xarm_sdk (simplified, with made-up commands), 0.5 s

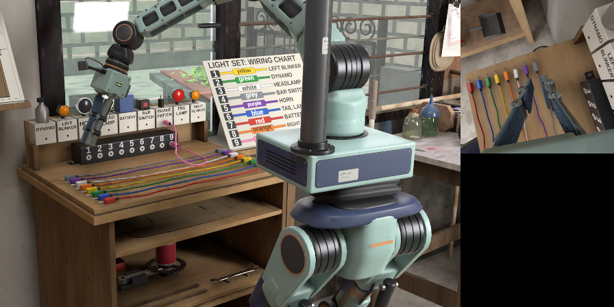R 491 434 122, -5 42 -91, 99 12 0, 19. Camera -1146 883 530, 85 -45 -26, -46 -89 1
arm.set_servo_cartesian([490.9, 433.5, 121.6, 179.8, -24.8, 97.1])
arm.set_gripper_position(116)

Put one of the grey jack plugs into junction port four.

arm.set_servo_cartesian([484.2, 460.0, 83.0, 179.6, -25.3, 99.7])
